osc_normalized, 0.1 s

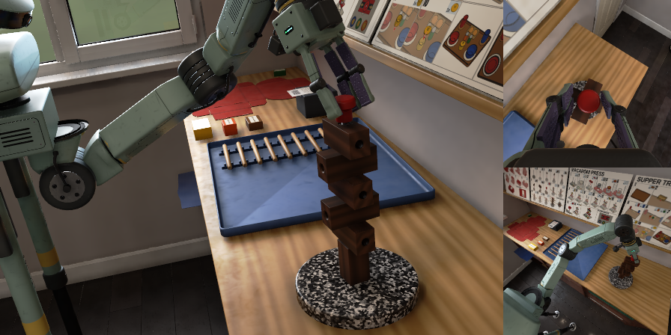R 677 -422 327, 19 -46 -87, -88 -47 6, 47. Base. Camera 384 -1121 564, 19 90 -39, 96 -26 -13

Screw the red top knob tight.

[0.004, 0.002, -0.001, 0.088, 0.117, 0.206, 0.21, 0.000, 0.000, 0.000]
